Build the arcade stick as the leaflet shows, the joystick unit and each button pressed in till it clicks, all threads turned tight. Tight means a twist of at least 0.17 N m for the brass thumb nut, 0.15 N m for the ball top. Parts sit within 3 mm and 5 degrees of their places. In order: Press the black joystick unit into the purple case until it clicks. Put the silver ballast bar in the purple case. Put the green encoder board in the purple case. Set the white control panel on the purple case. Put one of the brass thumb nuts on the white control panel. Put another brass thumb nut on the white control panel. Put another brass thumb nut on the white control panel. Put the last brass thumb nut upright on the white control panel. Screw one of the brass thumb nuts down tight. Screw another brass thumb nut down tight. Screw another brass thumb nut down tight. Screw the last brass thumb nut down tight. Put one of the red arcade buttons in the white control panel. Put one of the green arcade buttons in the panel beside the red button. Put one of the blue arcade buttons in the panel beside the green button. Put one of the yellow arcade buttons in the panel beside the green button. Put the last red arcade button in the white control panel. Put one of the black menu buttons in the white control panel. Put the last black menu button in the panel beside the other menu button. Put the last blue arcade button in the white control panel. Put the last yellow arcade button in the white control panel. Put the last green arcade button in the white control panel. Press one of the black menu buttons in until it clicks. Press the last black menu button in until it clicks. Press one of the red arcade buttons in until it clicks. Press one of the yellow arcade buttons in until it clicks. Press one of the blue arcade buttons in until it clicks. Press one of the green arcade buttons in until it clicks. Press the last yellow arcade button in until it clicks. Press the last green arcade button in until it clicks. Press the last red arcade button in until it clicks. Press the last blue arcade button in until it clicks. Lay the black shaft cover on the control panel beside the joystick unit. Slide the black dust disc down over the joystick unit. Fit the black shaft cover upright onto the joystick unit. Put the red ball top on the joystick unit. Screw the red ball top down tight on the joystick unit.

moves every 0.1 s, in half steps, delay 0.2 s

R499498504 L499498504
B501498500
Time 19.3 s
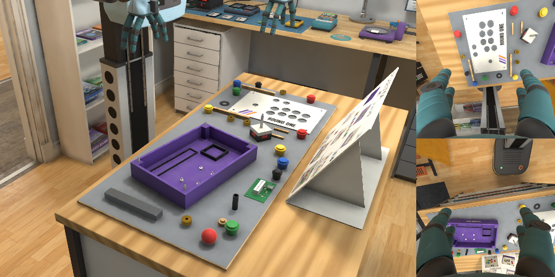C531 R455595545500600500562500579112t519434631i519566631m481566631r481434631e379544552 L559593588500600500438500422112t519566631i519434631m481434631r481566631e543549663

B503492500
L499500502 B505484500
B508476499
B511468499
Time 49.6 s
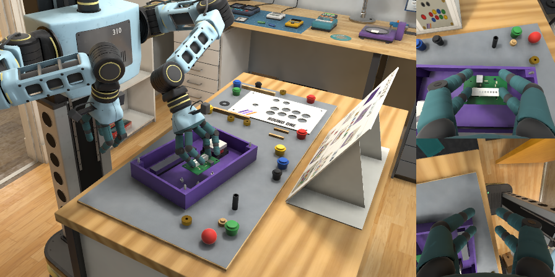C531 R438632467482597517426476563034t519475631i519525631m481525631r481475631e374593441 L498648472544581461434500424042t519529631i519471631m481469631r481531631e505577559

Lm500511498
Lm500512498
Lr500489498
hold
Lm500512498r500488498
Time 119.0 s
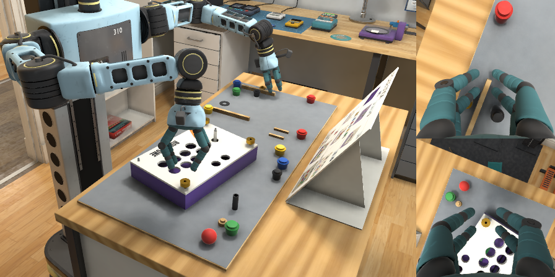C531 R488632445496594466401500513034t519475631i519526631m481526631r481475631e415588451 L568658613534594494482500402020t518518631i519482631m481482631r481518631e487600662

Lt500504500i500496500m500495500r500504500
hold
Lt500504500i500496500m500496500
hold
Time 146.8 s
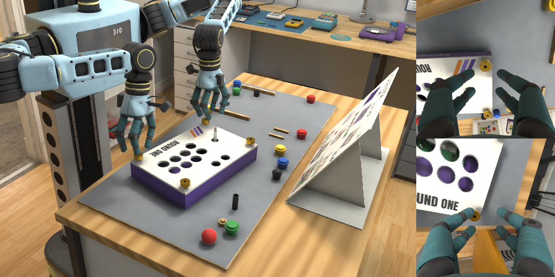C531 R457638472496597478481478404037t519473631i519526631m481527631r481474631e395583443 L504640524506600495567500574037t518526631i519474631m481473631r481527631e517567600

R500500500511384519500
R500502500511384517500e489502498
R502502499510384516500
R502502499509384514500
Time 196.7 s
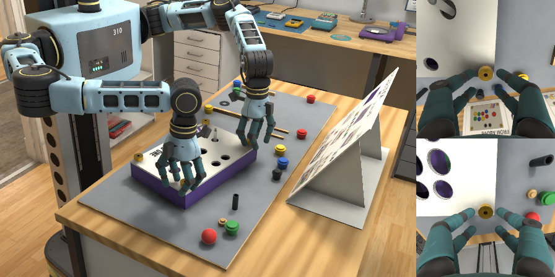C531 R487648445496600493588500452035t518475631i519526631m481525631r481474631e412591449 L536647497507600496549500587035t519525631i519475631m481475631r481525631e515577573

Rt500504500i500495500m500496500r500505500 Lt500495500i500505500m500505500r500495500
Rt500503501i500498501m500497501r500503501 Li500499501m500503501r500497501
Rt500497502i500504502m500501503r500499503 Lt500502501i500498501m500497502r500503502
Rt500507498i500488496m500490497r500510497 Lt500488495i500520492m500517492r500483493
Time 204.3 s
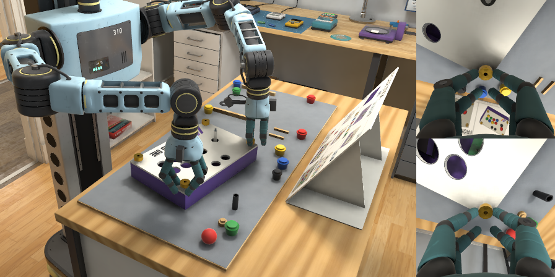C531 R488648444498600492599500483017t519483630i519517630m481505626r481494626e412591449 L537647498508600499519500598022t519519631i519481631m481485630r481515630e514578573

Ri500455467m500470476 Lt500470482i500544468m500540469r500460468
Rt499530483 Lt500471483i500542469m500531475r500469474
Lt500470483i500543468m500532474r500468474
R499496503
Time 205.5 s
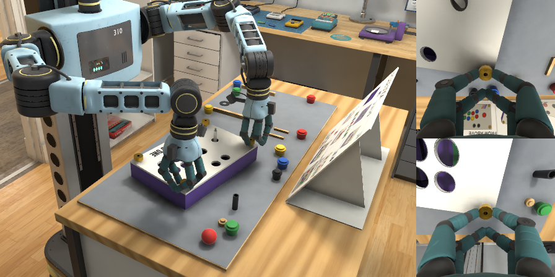C531 R486648445494600494573500432016t518484629i519516630m481505626r481495626e412591448 L536648496506600495569500572016t519516629i519484630m481495626r481505626e515579573

R495496523500640500500 L477498500500640500500e504518499
R500496523500640500500 L475498502500638500500
R504496522500640500500 L477498508500638500500
R507496521499640498500e501494502 L479498512500638500500
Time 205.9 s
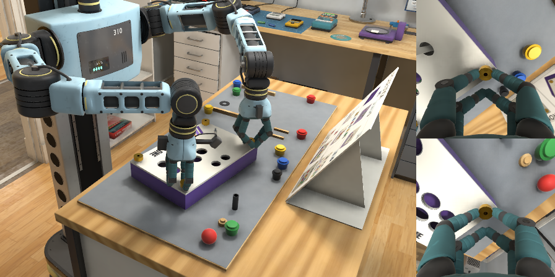C531 R484648449491600500495500400016t518484629i519516630m481505626r481495626e412591449 L532648495500600492600500493016t519516629i519484630m481495626r481505626e516582574

R511496517499640498500e503498501 L481498518500640500500
R514496514499640498500e503500501 L483498519500640500500
R517496511501640497500e503498501 L488498521500638500500
R517496507501640497500 L492498524500638500500
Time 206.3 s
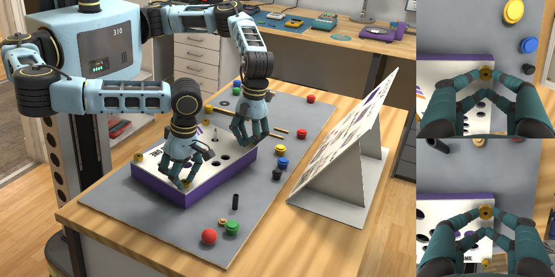C531 R486648452495600506420499440016t518484629i519516630m481505626r481495626e412591449 L529648497494600495559500420016t519516629i519484630m481495626r481505626e517585575

R518496502500640500500 L498498524500638500500
R518496498500640500500t501530483i499455466 L502498523500638500500
R517496494499640498500 L506498521500638500500
R513496489499640498500i499456466 L509498520500638500500
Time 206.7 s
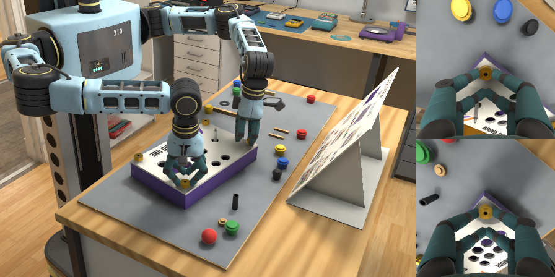C531 R490648453501600508403499523016t518484629i519516630m481505626r481495626e412590449 L528648500492600502477500403016t519516629i519484630m481495626r481505626e517586575

R510496486499640498500i499455466 L512498517500640500500e498500494
R507496483500640500500i499456466 L515498514500640500500t499471484i500544467e498498494
R502496482500640500500i499456466 L518498508500640500500e498502494
R498496482500640500500i499456466 L518498504500638500500e498504494
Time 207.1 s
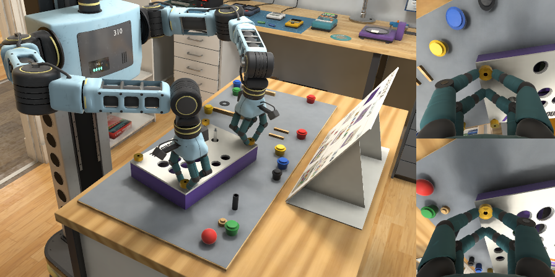C531 R493648451508600504456500590016t518484629i519516630m481505626r481495626e412589449 L531648503496600508411500455016t519516629i519484630m481495626r481505626e517587575

R494496483500640500500i499456466 L517498500498638501500e501506496
R490496484498640501500i499456466 L516498496498638501500e500504500
R485496486498640501500i499456466 L514498493500640500500e499504496
R483496489498632501500t500523488i499464477m500476483r500524483 L511498490500632500500t500478490i500536478m500525483r500474482e498504494
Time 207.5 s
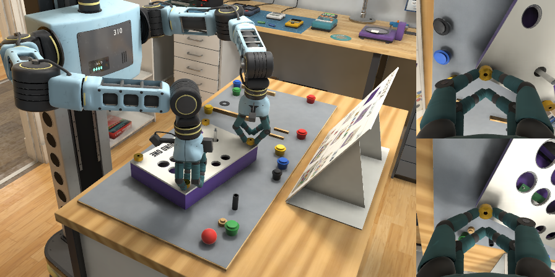C531 R493648447508600497540499591016t518484629i519516630m481505626r481495626e412587449 L534648503503600508408500539016t518516629i519484630m481495626r481505626e517587575

R485496495500594500500t500508497i499486494m500491495r500509495 L507498491500594500500t500492497i500514495m500509495r500490495
R491496499500552500500t500499500i500501500m500501500r500499500 L503498497500550500500t500501500i500499500m500499500r500501500
Rt500497500i500503500m500503500r500497500 L500498500500518500500t500503500i500497500m500497500r500503500
Rt500495500i500505500m500505500r500495500 L499498503500506500500t500504500i500495500m500496500r500505500
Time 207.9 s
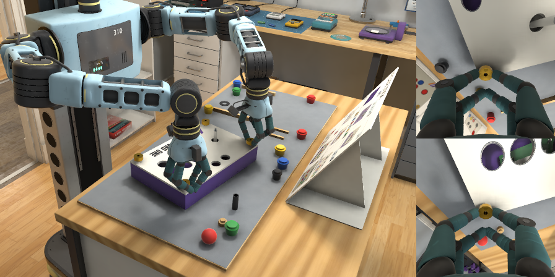C531 R491648445504600492591500543017t518483630i519517631m481505626r481495626e412586449 L537648501508600504456500590018t518517630i519483630m481495627r481505627e517587575

Rt500492501i500507500m500513503r500488503 Lt500508500i500492500m500487502r500513502
Rt500492501m500514504r500486504 Lt500508501m500485503r500515503
Rt500496501m500513504r500487504 Lt500504501i500496500m500486503r500514503
Rm500509502r500491502 Lm500491502r500509502
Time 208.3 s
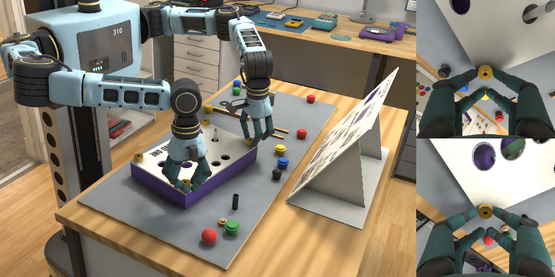C531 R491648445503600492592500538030t518477630i519523631m481513628r481487627e412586449 L537648501508600503460500592030t518523630i519477631m481487628r481513628e517587575

Rm500506501r500494501 Lm500495502
Rr500496501 Lm500497501r500503501
R498500501 Lm500498501
hold
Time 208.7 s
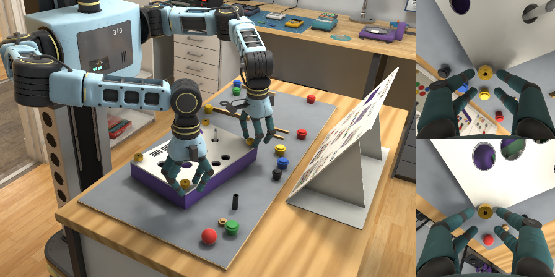C531 R491648445503600492592500538035t518474631i519525631m481524631r481476630e412586449 L537648501508600503460500592035t518525631i519474631m481476631r481524630e517587575

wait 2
R503498508500452500500 L493500509500452500500
R509498512500404500500 L488500515500404500500
R512500515500370500500 L485498516500370500500
R511500517500362500500 L481498513500362500500
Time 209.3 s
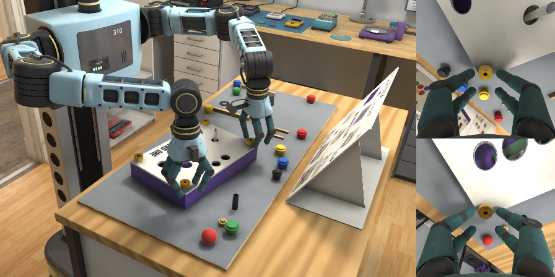C531 R491648445504600493585500553035t518474631i519525631m481525631r481475631e412587449 L536648502507600505446500584035t518525631i519474631m481475631r481525631e517587575

R507498519500360500500 L480498509500362500500
R504498522500362500500 L479500506500362500500
R497498522500362500500 L479500501500362500500
R493498522499360498500 L478498497500360500500e498496494
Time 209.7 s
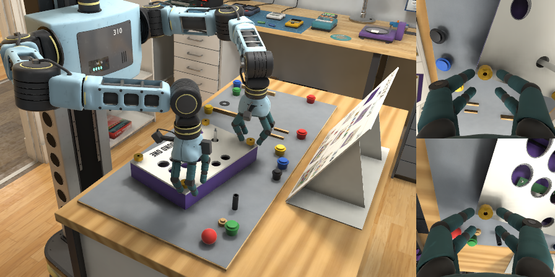C531 R493648448508600499516500599035t518474631i519526631m481525631r481475631e412589449 L533648504501600508401500515035t518525631i519474631m481475631r481525631e517587575

R488498519500360500500 L480498492500360500500e497496492
R485500518500360500500 L481498488500362500500e496492495
R482500515500360500500 L486498486500362500500
R481498511500360500500 L490498484500362500500
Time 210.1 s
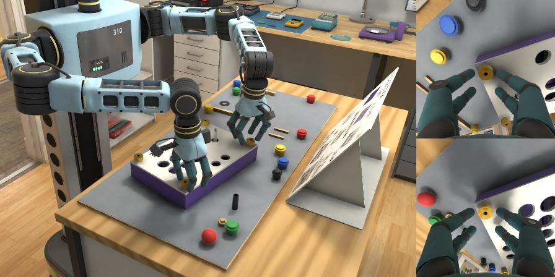C531 R492648452506600505435500576035t518474631i519526631m481525631r481475631e412590449 L530648503495600506425500434035t518525631i519474631m481475631r481525631e517586575

R479498506500362500500 L494498483500362500500
R477498502500362500500e505498502 L498498482500362500500
R478500497500360500500 L502498482500360500500
R478498493500360500500 L507500483500360500500
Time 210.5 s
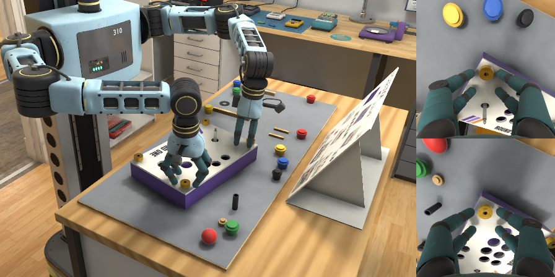C531 R489648453500600508400500499035t518474631i519526631m481525631r481475631e412591449 L528648499492600500502500400035t518525631i519474631m481475631r481525631e517585575

R483498489500360500500 L510498486500362500500
R484498486500360500500 L513498489498362501500
R489500483500360500500 L516498492500362500500
R491500482500360500500 L518500498500360500500e494482494
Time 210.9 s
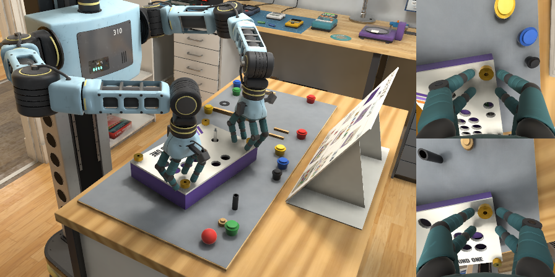C531 R485648452494600505437500422035t518474631i519526631m481525631r481475631e412591449 L530648496495600494578500437035t518525631i519474631m481475631r481525631e517584574

R498498482500362500500 L519498500500360500500
R502498482498362501500 L518498504499362498500
R507498483498360501500 L516498509500362500500
R510498486500360500500 L516498514500362500500
